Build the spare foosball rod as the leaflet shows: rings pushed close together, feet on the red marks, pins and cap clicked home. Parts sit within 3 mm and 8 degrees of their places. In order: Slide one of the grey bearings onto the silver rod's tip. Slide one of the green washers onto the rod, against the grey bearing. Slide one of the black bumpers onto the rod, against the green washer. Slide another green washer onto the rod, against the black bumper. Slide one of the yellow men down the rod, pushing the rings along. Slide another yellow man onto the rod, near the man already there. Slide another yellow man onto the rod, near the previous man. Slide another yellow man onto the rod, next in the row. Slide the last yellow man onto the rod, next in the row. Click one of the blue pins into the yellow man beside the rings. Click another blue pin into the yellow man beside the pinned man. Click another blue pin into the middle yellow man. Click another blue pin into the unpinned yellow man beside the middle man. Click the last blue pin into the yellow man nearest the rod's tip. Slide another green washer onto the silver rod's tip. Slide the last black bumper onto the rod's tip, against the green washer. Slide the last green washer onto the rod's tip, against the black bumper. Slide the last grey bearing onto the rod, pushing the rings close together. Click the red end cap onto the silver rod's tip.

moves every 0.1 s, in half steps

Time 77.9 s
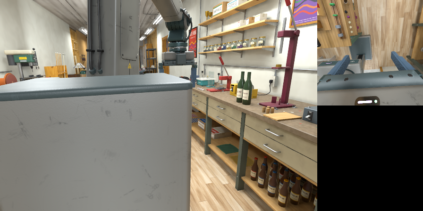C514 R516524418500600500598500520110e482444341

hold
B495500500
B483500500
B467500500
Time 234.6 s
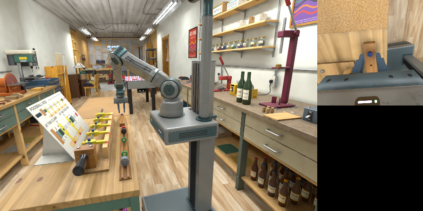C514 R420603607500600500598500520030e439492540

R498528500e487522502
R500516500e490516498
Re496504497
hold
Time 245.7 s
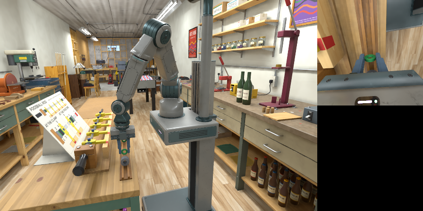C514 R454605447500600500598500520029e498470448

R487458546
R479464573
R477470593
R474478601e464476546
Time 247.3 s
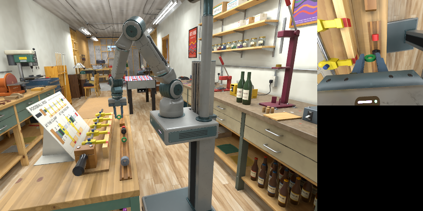C514 R432587528501600500598499520029e469460487

R458486596e453520540
R455486593e451524539
R451486592e451526541
R447486591e451530543
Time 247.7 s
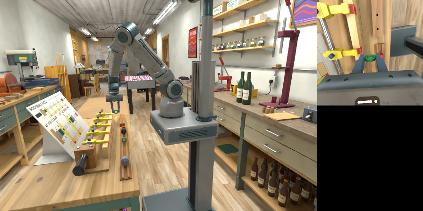C514 R423584546501600500598499520029e458465496

R445486591e453534544
R443486589e454536546
R443486589e455538550
R445486589e458540555
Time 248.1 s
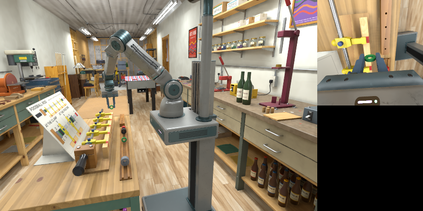C514 R410580568501600500598499520029e448473506

R445486589e462542558
R443486589e465544562
R443486589e466548567
R443486589e469552571
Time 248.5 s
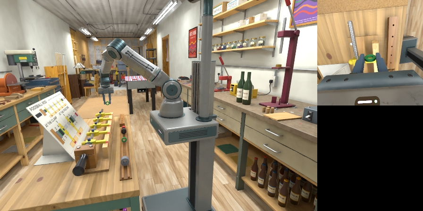C514 R397577588501600500598499520029e439483520

R443488589e474558576
R444496587500500502500e478566581
R447510581
R455532560
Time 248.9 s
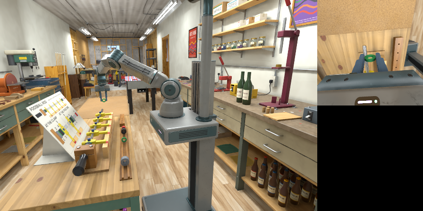C514 R386576605501600500598499520029e434498538

R466552538
R479568512
R489574494
R497562485
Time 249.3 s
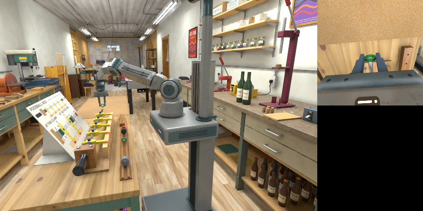C514 R380590611501600500598499520029e432509544

R501542486
R501520494
R500504498
hold
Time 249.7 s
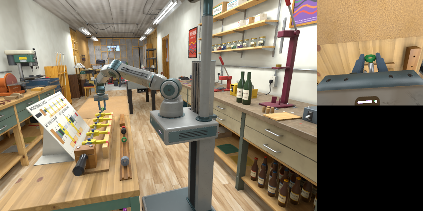C514 R380596609500600500598500520029e431510543

hold
R501500494
R504500489
R504500482
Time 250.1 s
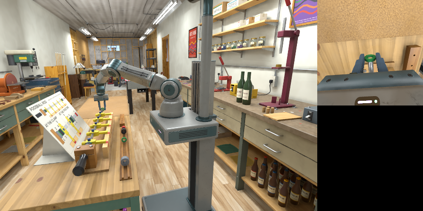C514 R381596608500600500598500520029e431509542

R504498478
R505500475
R505500475
R504500482
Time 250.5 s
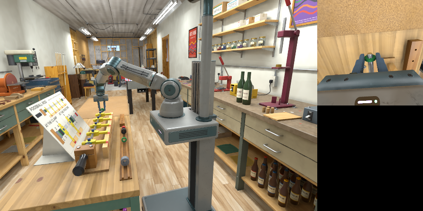C514 R381596602500600500598500520029e431506537

hold
hold
hold
R500500500500500500513
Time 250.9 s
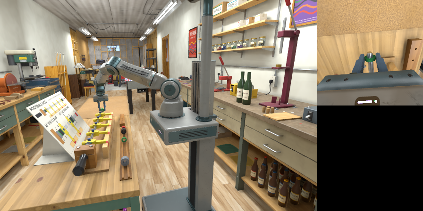C514 R382596602500600500598500520029e431506537

hold
hold
hold
R500494498
R500476498
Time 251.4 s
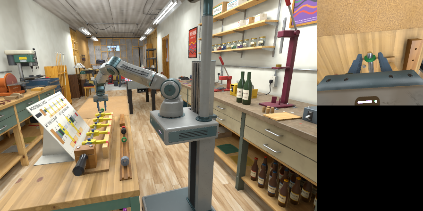C514 R382595602500600500598500520042e431505537

R505456495500500500507e505478487
R517446477
R531450455
R546464432
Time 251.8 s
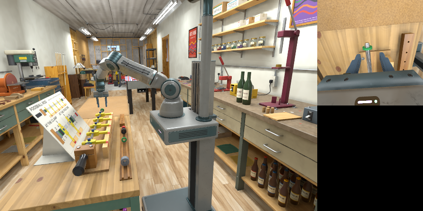C514 R385585597500600500598500520049e433496530

R557480418
R563492411
R563498409e533444425
R563502409
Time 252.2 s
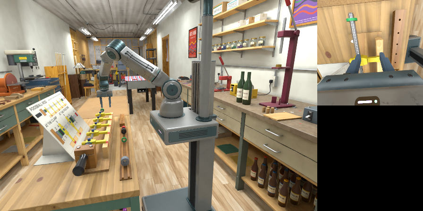C514 R397583581500600500598500520049e440482514

R563502409
R563502411
R563502411
R561502410
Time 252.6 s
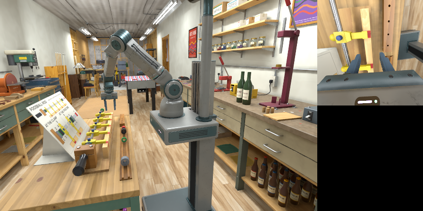C514 R412584558500600500598500520049e451470502

R561502410
R563502411e557466450
R563504411
R561508408
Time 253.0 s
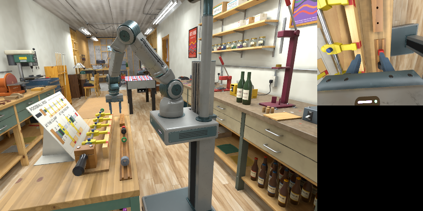C514 R426584539500600500598500520049e464462491

R560514412
R557530422
R546546434
R529552457
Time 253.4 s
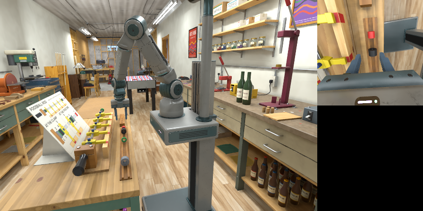C514 R438591521500600500598500520049e471459486

R514548480
R505530493
hold
hold
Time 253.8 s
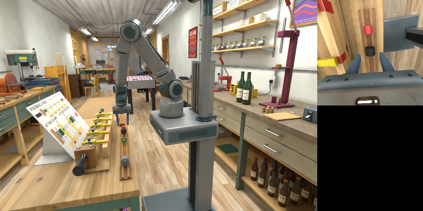C514 R440597519500600500598500520049e467461487

hold
R498516500
R500530500
R500538502
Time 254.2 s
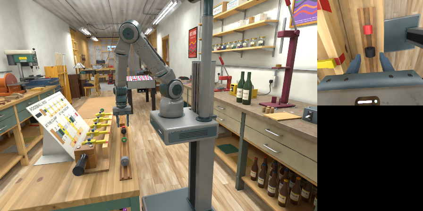C514 R440600519500600500598500520049e464463488

R500538500
R500534500e467522512
R500528500
R500516500
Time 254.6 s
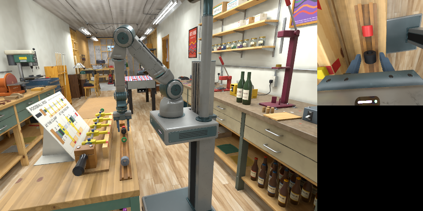C514 R440607519500600500598500520049e456468491

hold
hold
R500500500500500500460
R500500500500500500460
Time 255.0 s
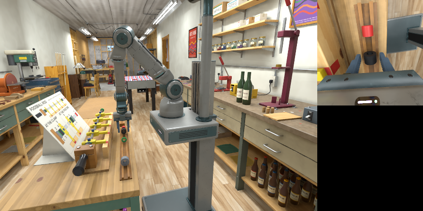C514 R440609519500600500598500520044e456468492

R500500500500500500460
R500500500500500500490
R500496500500500500490
R500476500500500500490
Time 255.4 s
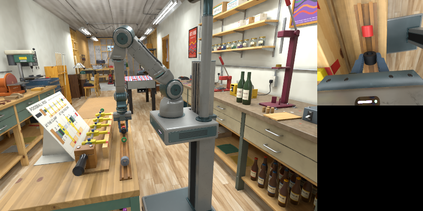C514 R440609519500600500598500520032e456468492

R499452504
R491432515
R481424533
R466432556
